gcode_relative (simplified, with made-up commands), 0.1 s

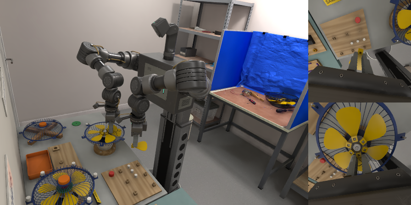R 421 -6 132, -1 1 -100, -61 -80 0, 13. L 422 213 182, 0 0 -100, -60 -80 0, 13. Base. Camera 927 823 768, -63 -65 -42, -75 66 11

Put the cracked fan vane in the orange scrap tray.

T1 G91 G1 X0.1 Y-0.1 Z3.1 A0.0 B0.0 C0.0 S0.0
T2 G91 G1 X0.0 Y0.0 Z0.0 A0.0 B0.0 C0.0 S0.0
